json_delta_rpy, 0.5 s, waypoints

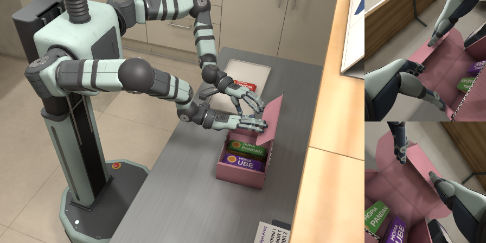R 622 -21 946, 66 5 -75, 75 5 66, 26, tips 47 87 62, 22 121 81, 3 130 84, -15 121 83. L 604 96 943, 64 -29 -71, -66 28 -70, 81, tips 13 9 102, 18 -89 104, 3 -89 105, -11 -91 103. Base. Camera 752 -837 1779, -28 67 -69, 92 38 -1

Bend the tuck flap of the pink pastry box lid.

{"right": {"position": {"x": -5.1, "y": -0.6, "z": 5.2}, "rotation": {"roll": -0.1, "pitch": 1.0, "yaw": 0.0}, "grip": 0.27, "thumb": {"thumb_x": -0.7, "thumb_y": 0.1, "thumb_z": 0.2}, "index": {"index_x": 0.0, "index_y": -1.1, "index_z": 0.1}, "middle": {"middle_x": 1.1, "middle_y": -7.4, "middle_z": 8.0}, "ring": {"ring_x": -0.2, "ring_y": 0.2, "ring_z": -0.3}}, "left": {"position": {"x": 0.1, "y": 0.1, "z": -5.9}, "rotation": {"roll": 0.1, "pitch": 0.0, "yaw": 0.0}, "thumb": {"thumb_x": 1.7, "thumb_y": 5.0, "thumb_z": -2.1}, "index": {"index_x": -0.1, "index_y": 0.0, "index_z": 0.0}, "middle": {"middle_x": 0.1, "middle_y": -0.2, "middle_z": 0.0}, "ring": {"ring_x": 0.1, "ring_y": 0.5, "ring_z": -0.1}}}
